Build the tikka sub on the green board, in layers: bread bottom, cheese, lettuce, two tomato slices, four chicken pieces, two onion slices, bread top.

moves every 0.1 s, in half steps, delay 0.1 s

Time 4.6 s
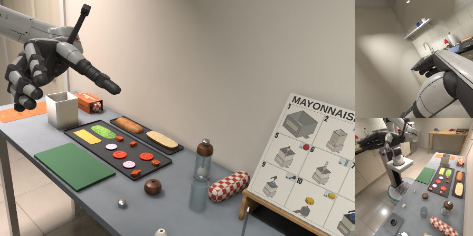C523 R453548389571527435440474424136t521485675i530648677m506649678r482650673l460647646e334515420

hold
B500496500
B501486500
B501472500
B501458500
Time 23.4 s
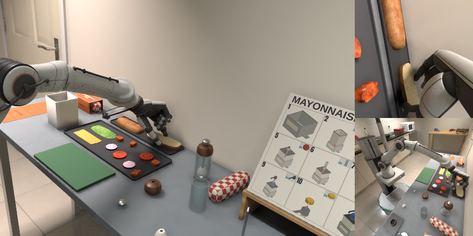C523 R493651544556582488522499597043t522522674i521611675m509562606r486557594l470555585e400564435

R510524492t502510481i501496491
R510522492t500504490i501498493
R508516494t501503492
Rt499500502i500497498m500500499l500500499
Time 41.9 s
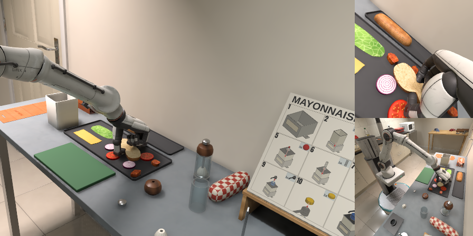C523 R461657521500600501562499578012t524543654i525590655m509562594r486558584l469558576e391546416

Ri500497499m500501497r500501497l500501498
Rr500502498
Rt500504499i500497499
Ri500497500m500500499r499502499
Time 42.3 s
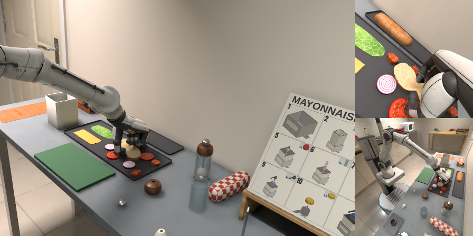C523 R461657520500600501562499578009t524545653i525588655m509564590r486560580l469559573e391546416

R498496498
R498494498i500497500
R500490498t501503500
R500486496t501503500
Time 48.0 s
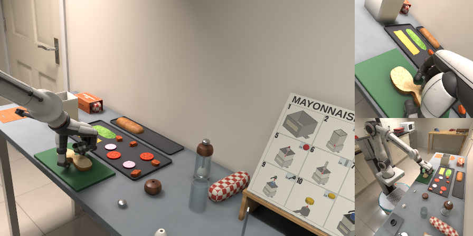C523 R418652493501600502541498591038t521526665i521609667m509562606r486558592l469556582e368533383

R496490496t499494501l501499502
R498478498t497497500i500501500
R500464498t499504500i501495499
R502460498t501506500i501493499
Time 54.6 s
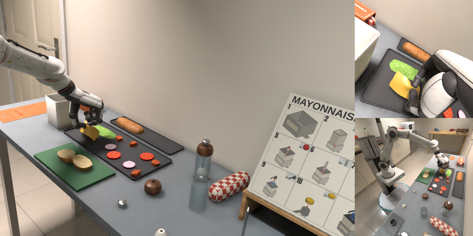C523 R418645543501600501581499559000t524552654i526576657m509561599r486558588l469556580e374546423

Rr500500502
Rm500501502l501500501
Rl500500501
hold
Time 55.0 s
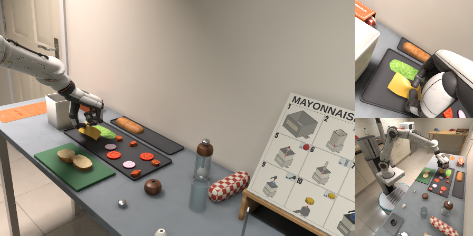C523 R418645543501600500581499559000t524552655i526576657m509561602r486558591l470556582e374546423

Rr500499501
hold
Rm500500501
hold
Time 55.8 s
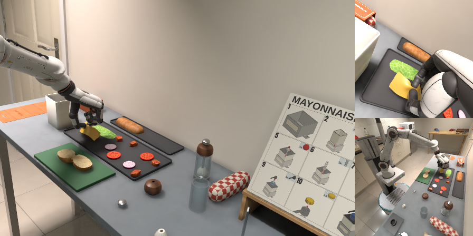C523 R418645543501600500581499559000t524552655i526576657m509561603r486557592l470556583e374546423

hold
Rl501500501
hold
hold
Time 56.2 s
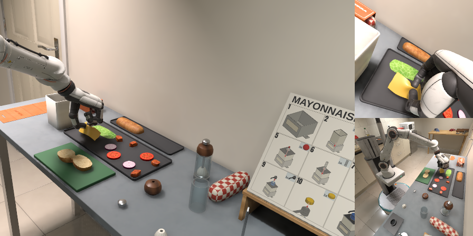C523 R418645543501600500581499559000t524552655i526576657m509561603r486557592l470556583e374546423

hold
hold
hold
hold
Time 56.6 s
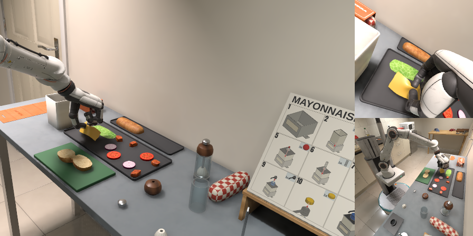C523 R418645543501600500581499559000t524552655i526576657m509561603r486557592l470556583e374546423

hold
hold
hold
R500488470500498500500
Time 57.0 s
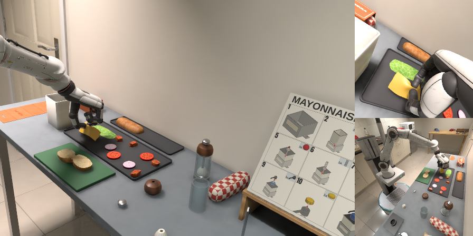C523 R418645543501600500581499559000t524552655i526576657m509561603r486557592l470556583e374546423

R504478438500494500500
R509470408502492500500
R509472392500490500500
R509474382498488500500
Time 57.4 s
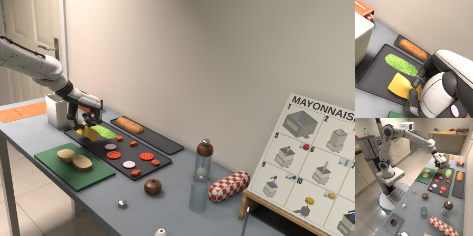C523 R418642531501600501578499562000t524552655i526576657m509562603r486557592l470556583e373540412

R511480382498488500500
R511488382498488502500
R509498392498490502500
R506516426498494502500
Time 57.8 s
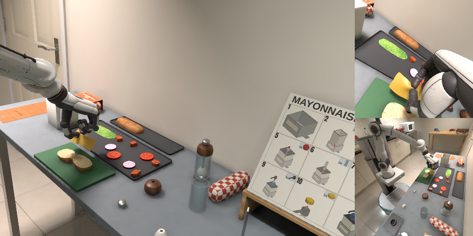C523 R420638506501600502572498569000t524552655i526576657m509562603r486557592l470556583e368534388

R502532462
R502538486496498500500
R500536496
R500528500
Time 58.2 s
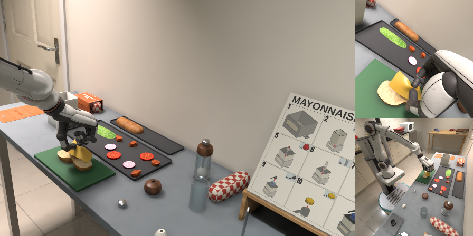C523 R421643495501600501570499572000t524552655i526576657m509562603r486557592l470556583e366533381

R500522498
R500512498
R500504498
hold
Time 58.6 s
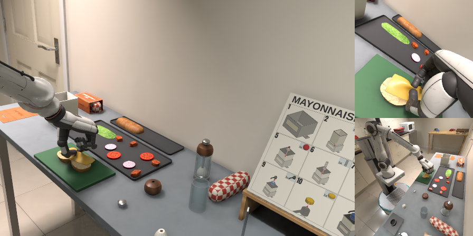C523 R421648495501600500570499572000t524552655i526576657m509562603r486557592l470556583e367534384

hold
Ri500499500
Rt500496500i499506500m499500501
Rt499486502i498517500m499500502r499500501l500500501
Rt499482500i498519499r499500502
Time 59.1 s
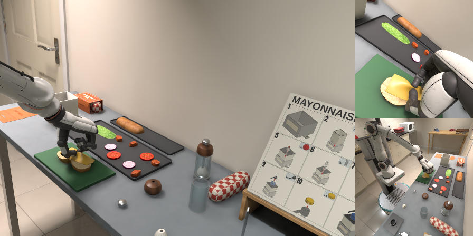C523 R421649495501600501570499572000t524551655i526577657m509562603r486557592l470556583e367534384

Rt499486500i498518500m500500501
Rt500493499r500500501
hold
hold
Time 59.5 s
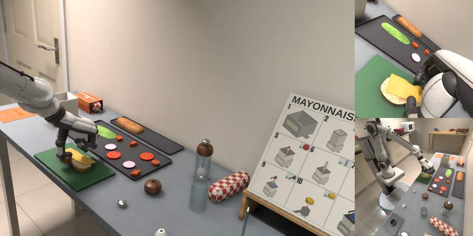C523 R421649495501600501570499572026t523533655i524600657m509562605r486557594l470556584e367534384

hold
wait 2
R500474500t499497504i499503504
R502452510
R508454552494500494500t499498503
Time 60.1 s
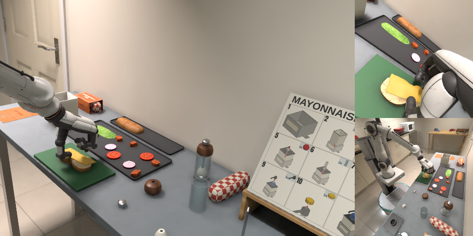C523 R421647495501600501570499572029t523532656i523602658m509562605r486557594l470556584e367533383

R513472596488500490500
R515488620486500486500
R517492624486498484500
R517496624488498486500
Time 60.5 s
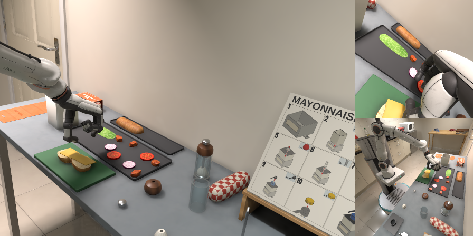C523 R424640513507600493570500572032t522530659i523604661m509562605r486557594l470556584e371536399

R517502624488498486500
R517508616490498484500
R515512610492498486500
R513514594494498488500
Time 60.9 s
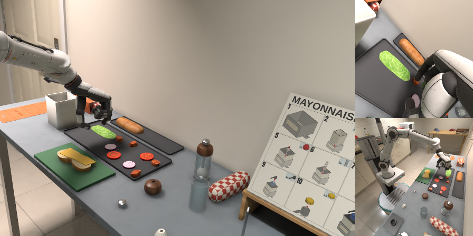C523 R428640540517597482569501573032t522530659i523604661m509562605r486557594l470556584e376548426

R512514582494498488500
R508508552
R502502518500500496500
R502496500
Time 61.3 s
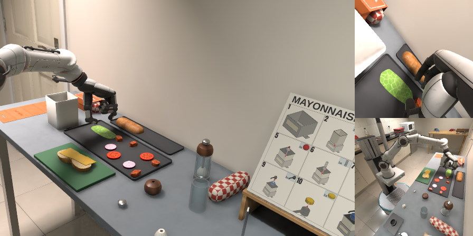C523 R431643557523594476568501573032t522530659i523604661m509562605r486557594l470556584e377564444

hold
hold
R500502498508498506500
R500508498518498516500
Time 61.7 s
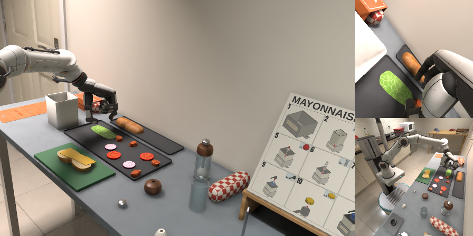C523 R431643557524594477568500573032t522530659i523604661m509562605r486557594l470556584e377564444

R500518498526498524500
R498528500530498530500
R498534498526500526500
R500540498518500518500
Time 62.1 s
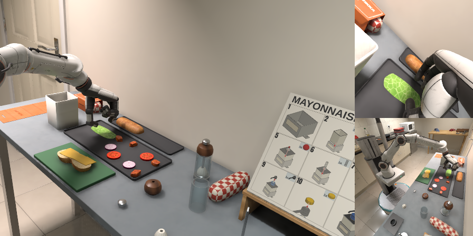C523 R430648559509599493567499574032t522530659i523604661m509562605r486557594l470556584e380559438

R498536498510500508500
R500526498
R500512498
hold
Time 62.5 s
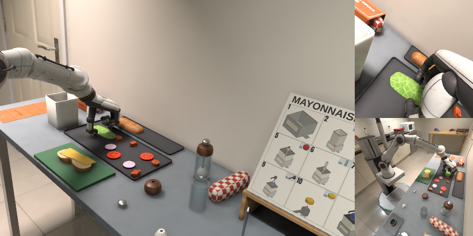C523 R429656559501600501567498574032t522530659i523604661m509562605r486557594l470556584e382558437

hold
R502506494t501504496i501496496
R504510494t502510496i502490496
R502510494t502511497i502489497
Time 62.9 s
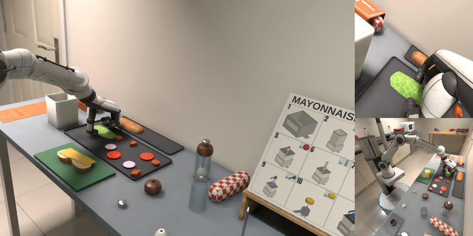C523 R430656559501600502568498574028t523532656i523601658m509562605r486557594l470556584e382558437

R500504496i501490499
Ri501489500
Rt500505500i501489501
Rt500508500i500496500
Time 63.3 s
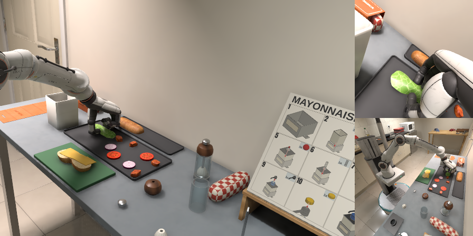C523 R430657559501600502568498574011t525542654i525587656m509561605r486557594l470556584e382558437

Rt500508500i500496500
Rt500497500i500499500
Rt500497499i500496499m500500499r500501498l500500499
Rt500501498i501494498m500500496r500500496l500500496
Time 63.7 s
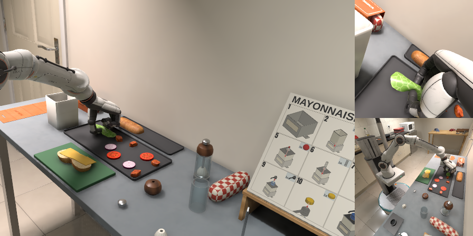C523 R430657559501600502568498574004t524546654i526582656m509561605r486557594l470556584e382558437

Rt500505498i501493498m500500495r500500496l501501496
Rt501505499i501494499m500500495r500500496l501501496
Rt501504500m500500495r500500496l501501497
R500492498t500503500i500497500m500500496r500501496l501501497
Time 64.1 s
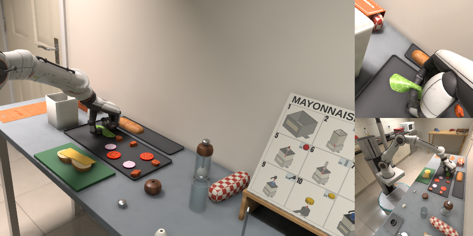C523 R430658559501600501568498574000t525550652i527575654m509561598r486557588l470557579e382558437

R500488498t500503500i500497500m500500496r500501496l500501497
R500486498t500501501i500499501m500500496r500501496l500501497
R500484498t500498501i500501502m500501497r500501497
R500480498t500499501m500501503r500501502l501499502
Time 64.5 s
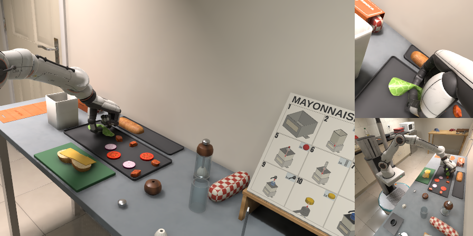C523 R430656559501600502567498574000t525551654i527574656m509561593r486558583l469558575e382558436

R498478496i500500501m500500507r500500505l501498505
R498474492m500500508r500499506l500498505
R498468490t500501500i500499500m500500506r499499505l500499504
R498462482
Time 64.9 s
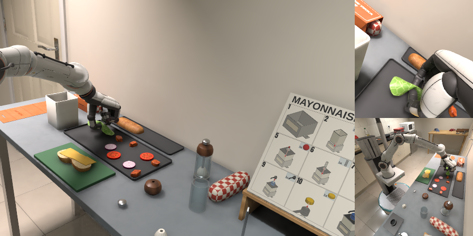C523 R430651558501600502567498574000t525550655i527574657m509562600r486557589l470556580e382556435

R496462476r500500502l501500502
R498474484m499500501
hold
R500500498m500500501
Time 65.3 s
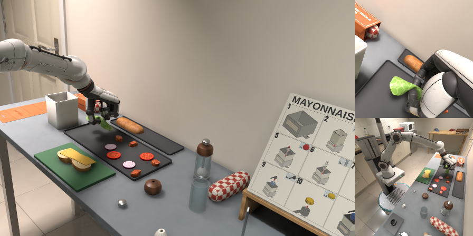C523 R430645555502600502567498574000t525551654i527574657m509561602r486557592l470556583e381553431

R498498498500500502500
hold
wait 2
R500498496
R500496492
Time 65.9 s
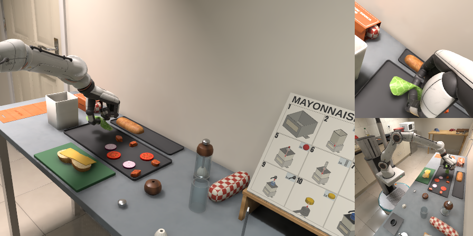C523 R429645555501600502567498574000t525551655i527574657m509561603r486557592l470556583e381553431

R496490468500502500500
R490482440500504500500
R487474412500508500500
R485472394500510500500
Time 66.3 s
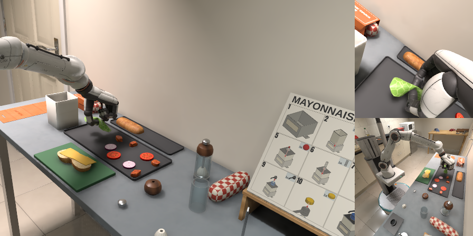C523 R428643549501600502569498573000t525551654i527574657m509561603r486557592l470556583e379549425

R485476388498510500500
R483480384498510500500
R483486384498508500500
R483492382496508500500
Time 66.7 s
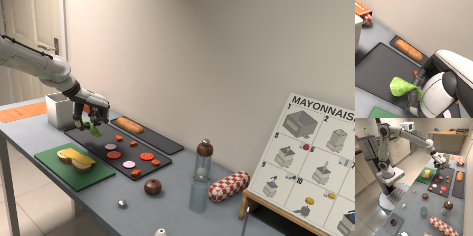C523 R424638525501600503574497567000t525551654i527574657m509561603r486557592l470556583e373538405

R485498384496510502500
R485504392496510502500
R488516418496508500500
R492528450496504500500
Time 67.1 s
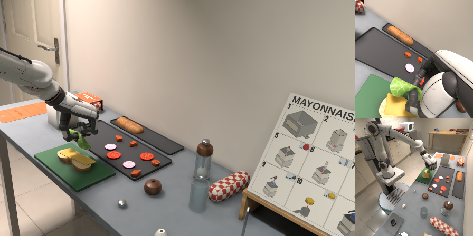C523 R421638501501600503578497562000t525551654i527574657m509561603r486557592l470556583e367533384

R498536478
R500536492
R500530498
R500520498
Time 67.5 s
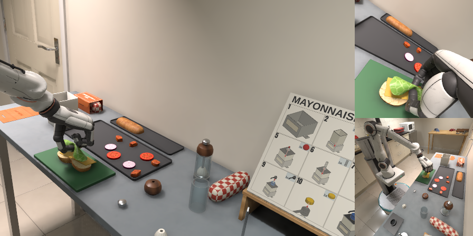C523 R420645494501600502579498561000t525551654i527574657m509561603r486557592l470556583e366533382

R500510498
hold
hold
hold
R500490500500492500500
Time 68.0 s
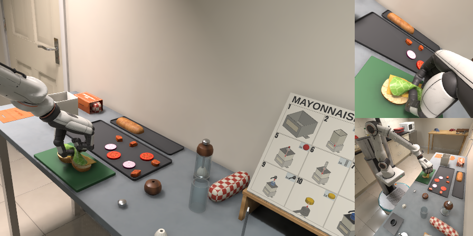C523 R419648494501600501579498561000t525551654i527574657m509561603r486557592l470556583e367533384

R500484500500484500500
R500490498500476500500
R500500498500470502500
R498506500500474502500
